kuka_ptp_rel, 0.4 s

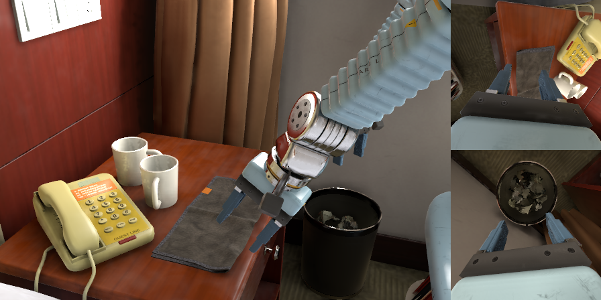R joints 29 27 -13 115 -22 28 15, 381 -472 440, 0 0 -100, 58 82 -1, 80. L joints -24 19 -14 126 -63 19 -36, 516 152 589, 48 -3 -88, 86 -19 48, 58. Torso joints 249. Camera 364 702 1007, 28 -85 -44, -95 -32 1

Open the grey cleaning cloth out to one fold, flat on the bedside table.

L: PTP_REL {A1 2.15, A2 -6.81, A3 9.04, A4 -4.30, A5 18.91, A6 17.53, A7 -16.14}
L: GRIP(70.2)
